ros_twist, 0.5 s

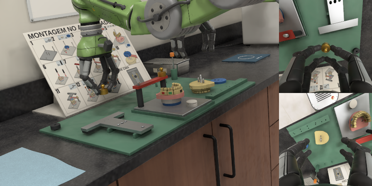R 475 -121 147, 0 0 -100, 33 94 0, 84, tips 18 -50 147, 18 50 147, -18 50 147, -18 -50 147. L 600 170 96, 0 0 -100, 22 98 0, 20, tips 18 18 146, 18 -18 146, -18 -7 146, -18 4 146. Base. Camera -194 808 327, 69 -68 -25, -72 -68 -13

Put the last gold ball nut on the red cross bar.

right_twist: {linear: {x: 0.000, y: 0.000, z: 0.000}, angular: {x: 0.00, y: 0.00, z: 0.00}}
right_gripper: {position: 0.084}
right_thumb: {thumb_x: 0.000, thumb_y: 0.000, thumb_z: 0.000}
right_index: {index_x: 0.000, index_y: 0.000, index_z: 0.000}
right_middle: {middle_x: 0.000, middle_y: 0.000, middle_z: 0.000}
right_ring: {ring_x: 0.000, ring_y: 0.000, ring_z: 0.000}
left_twist: {linear: {x: -0.045, y: -0.047, z: 0.032}, angular: {x: 0.00, y: 0.01, z: 1.16}}
left_gripper: {position: 0.005}
left_thumb: {thumb_x: 0.000, thumb_y: 0.000, thumb_z: 0.000}
left_index: {index_x: 0.000, index_y: 0.000, index_z: 0.000}
left_middle: {middle_x: 0.000, middle_y: 0.000, middle_z: 0.000}
left_ring: {ring_x: 0.000, ring_y: 0.000, ring_z: 0.000}
cmd_vel: {linear: {x: 0.000, y: 0.000}, angular: {z: 0.000}}
